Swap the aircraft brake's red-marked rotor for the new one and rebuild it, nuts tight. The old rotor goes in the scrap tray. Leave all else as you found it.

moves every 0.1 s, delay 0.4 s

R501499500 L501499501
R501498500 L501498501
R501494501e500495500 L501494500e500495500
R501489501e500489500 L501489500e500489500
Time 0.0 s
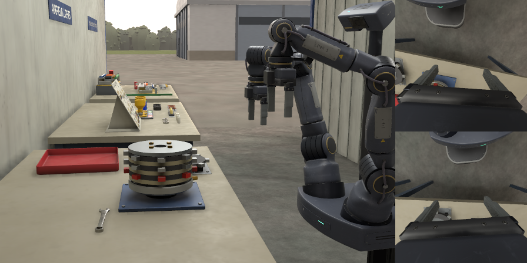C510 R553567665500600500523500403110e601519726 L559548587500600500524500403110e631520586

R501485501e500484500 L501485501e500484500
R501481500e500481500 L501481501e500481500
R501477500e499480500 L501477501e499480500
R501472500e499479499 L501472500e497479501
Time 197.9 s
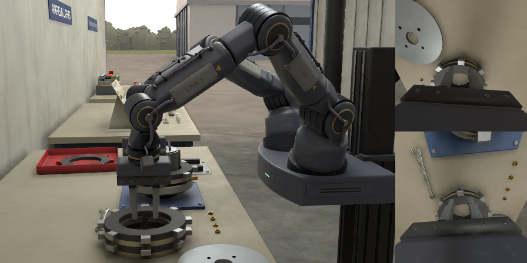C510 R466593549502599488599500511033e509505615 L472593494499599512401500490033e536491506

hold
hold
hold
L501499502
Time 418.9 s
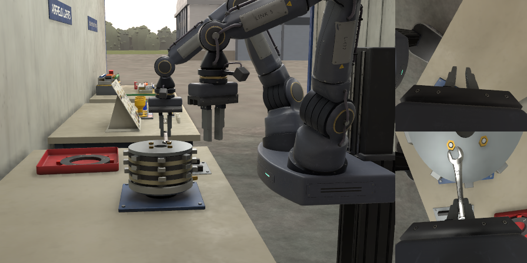C510 R473575642500600501400500491012e535468647 L509553517500600500420500441021e581464522

hold
hold
R507499500499504500500
R514499501499508500500
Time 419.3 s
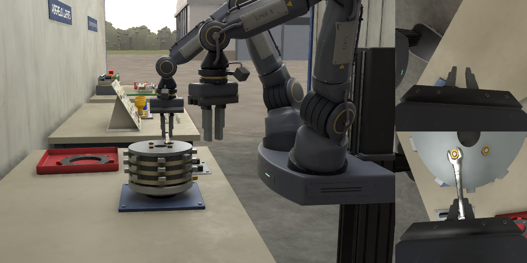C510 R475575638500600500400500491012e535467645 L509553517500600500420500441021e581464522

R521499499499513500500
R528499497500519499500
R537499493500527497500
R540499489499531496500
R538499485498530495500
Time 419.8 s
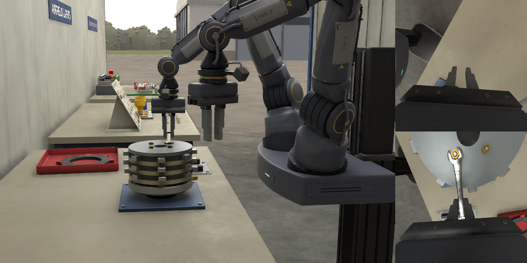C510 R476575639499600500400499497012e537466645 L509553517500600500420500441021e581464522

R534499483498526496500
R529499482498522496500
R526499481498519496500
R523499481497516496500
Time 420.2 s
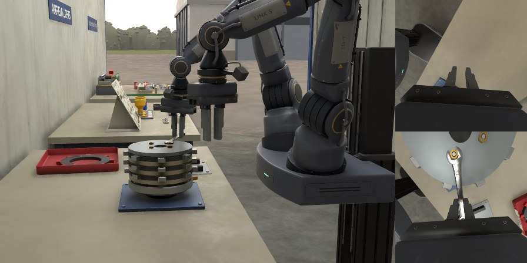C510 R485575637496600501406496533012e546463642 L509553518500600499420500441021e581464523

R520499482497513496500
R516499485497507496500
hold
hold
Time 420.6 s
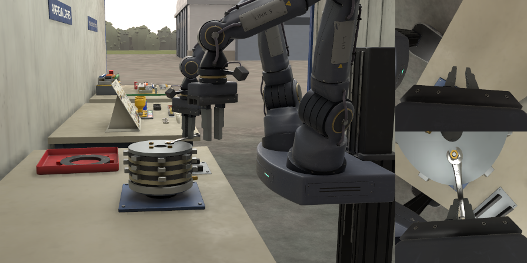C510 R493575633496600502423496563012e552462637 L509553518500600499420500441021e581464523

R504499497497496496500
R498499503497492496500
R496499505498493498500
R498500504
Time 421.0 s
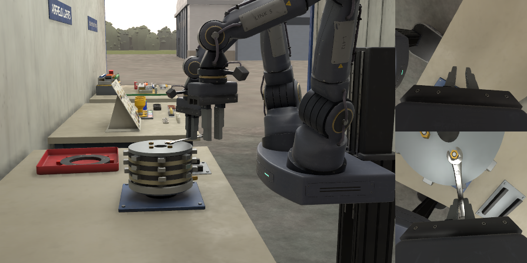C510 R495575631497600502431496572012e555462634 L509553518500600499420500441021e581464523

R504499507500500500500
R508496512
R506487509
R502478502500497500500
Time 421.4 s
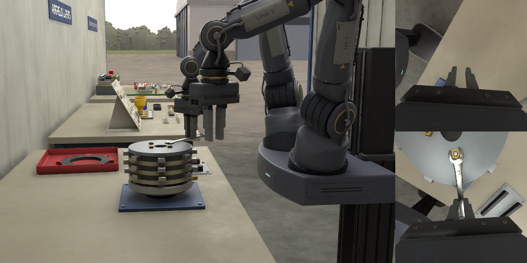C510 R494575632500600500426500567012e551462637 L510553517500600500420500440021e581464522

R494480491500483500500
R487488481500467500500
R483494475500457500500
R481498472500452500500
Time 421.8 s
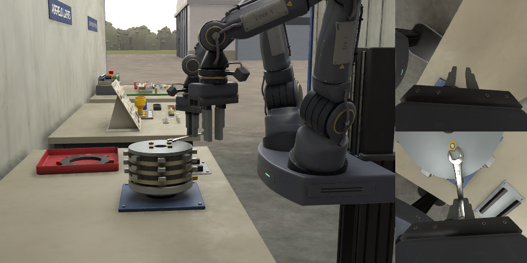C510 R496573636500600500426500567012e554461640 L509553517500600500420500441021e581464522

R481500471499450500500
R481500472499451500500
R481500472499451500500
R481500471499450501500
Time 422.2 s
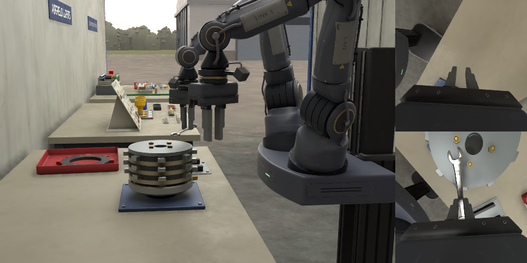C510 R491567628501600500404500530012e552461642 L509553517500600500420500441021e581464522

R481500471499450501500
R481500471500450500500
R481500471500449500500
R481500472499451500500
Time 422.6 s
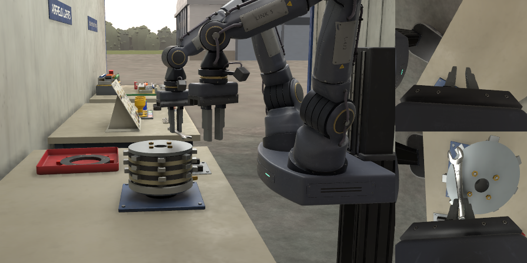C510 R482567615501600500411501455012e542465640 L509553517500600500420500441021e581464522

R481500472499450500500
R481500472500450500500
R481500471500450500500
R481500471499450500500
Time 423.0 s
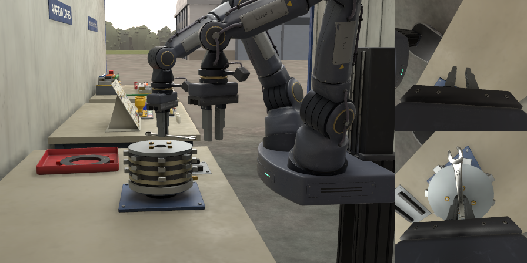C510 R473567602501600501467501406012e532471637 L509553517500600500420500441021e581464522

R481500472499451500500
R481500471499449501500
R481500471499449501500
R482500473500452500500
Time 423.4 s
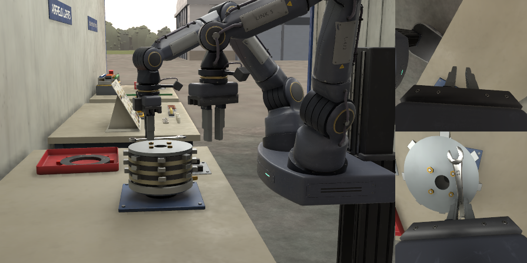C510 R464568589501600501542501409012e521480633 L509553517500600500420500441021e581464522

R485500477500459500500
R489500484499471501500
R495499493499484501500
R499499499
